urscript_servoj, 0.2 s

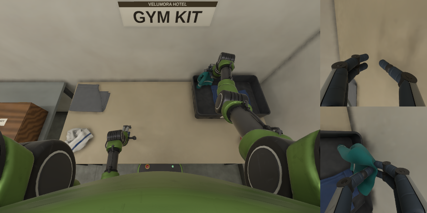R joints 15 41 42 1 -80 -15, 775 -376 237, 69 0 -73, 73 0 69, 0, tips 0 -8 144, 12 9 146, -12 8 145. L joints 6 -25 96 3 -70 -11, 367 226 72, 67 -7 -74, -74 1 -67, 24, tips 0 21 145, 12 -20 146, -12 -20 146. Torso joints 844. Base. Head 0 64. Camera 96 -1 1028, 44 0 -90, 0 -100 0
servoj([0.2568, 0.7209, 0.7265, 0.0167, -1.3904, -0.2613]) # right
rq_move(255) # right
set_thumb([0.000, -0.008, 0.144]) # right
set_index([0.012, 0.009, 0.146]) # right
set_middle([-0.012, 0.008, 0.145]) # right
servoj([0.1131, -0.4322, 1.6808, 0.0586, -1.2188, -0.1837]) # left
rq_move(206) # left
set_thumb([0.000, 0.021, 0.145]) # left
set_index([0.012, -0.020, 0.146]) # left
set_middle([-0.012, -0.020, 0.146]) # left
set_torso([0.844])
set_base([0.000, 0.000, 0.0000])
set_head([-0.0013, 1.1165])

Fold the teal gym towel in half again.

servoj([0.2565, 0.7201, 0.7283, 0.0150, -1.3909, -0.2630]) # right
set_thumb([0.000, 0.020, 0.126]) # right
set_index([0.012, -0.013, 0.134]) # right
set_middle([-0.012, -0.015, 0.133]) # right
rq_move(207) # left
set_thumb([0.000, 0.022, 0.145]) # left
set_index([0.012, -0.020, 0.147]) # left
set_middle([-0.012, -0.021, 0.146]) # left
